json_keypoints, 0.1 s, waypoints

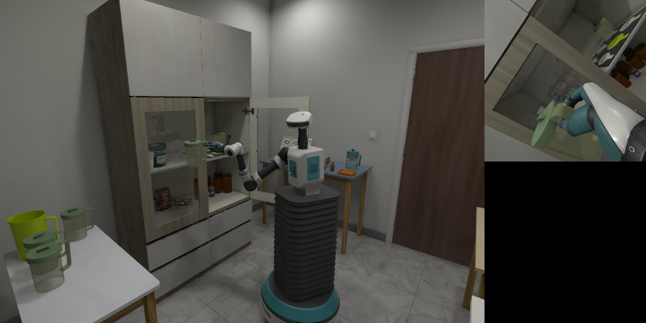R 579 -367 1280, 95 -30 9, -30 -95 0, 9, tips 13 32 124, 23 52 124, 6 61 126, -10 42 56, -22 42 51. Base. Camera 959 1353 1558, -35 -91 -23, -93 36 -1
{"arm": {"points": [465.4, -330.7, 1269.8, 583.7, -353.3, 1280.4, 574.9, -380.9, 1280.3], "thumb": [13.2, 32.4, 124.4], "index": [22.5, 52.2, 124.1], "middle": [6.3, 60.7, 126.2], "ring": [-9.5, 42.2, 56.1], "little": [-21.9, 41.8, 50.7]}, "base": [0.0, 0.0, 0.000]}

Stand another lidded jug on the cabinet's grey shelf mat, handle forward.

{"arm": {"points": [463.0, -330.4, 1271.2, 580.0, -356.4, 1282.0, 574.1, -375.5, 1282.0], "thumb": [16.7, 51.5, 117.8], "index": [21.6, 47.1, 122.2], "middle": [5.4, 50.5, 122.0], "ring": [-9.6, 42.4, 56.1], "little": [-21.3, 41.0, 51.1]}, "base": [-59.0, 53.5, -0.101]}
